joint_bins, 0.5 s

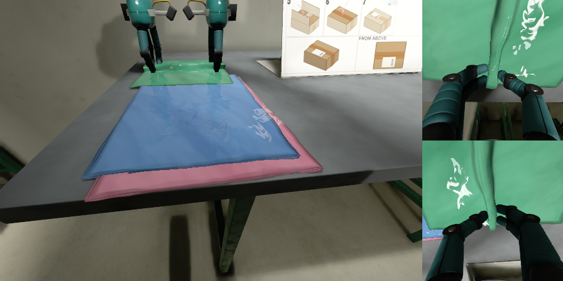R joints 100 27 -51 48 66 -95 41, 653 -84 17, 1 0 -100, 100 -5 1, 11, tips 0 -15 145, 12 12 147, -12 13 146. L joints 103 26 -57 40 71 -92 30, 668 98 17, 0 1 -100, -100 6 0, 14, tips 0 17 145, 12 -15 146, -12 -15 146. Torso joints 395. Base. Head -7 40. Camera 180 -10 130, 76 -9 -65, -12 -99 0

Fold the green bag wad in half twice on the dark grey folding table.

128 128 128 127 128 128 127 0 128 129 128 128 121 128 128 122 128 128 128 128 128 128 128 128 0 128 122 128 128 134 128 128 133 129 128 128 128 128 128 128
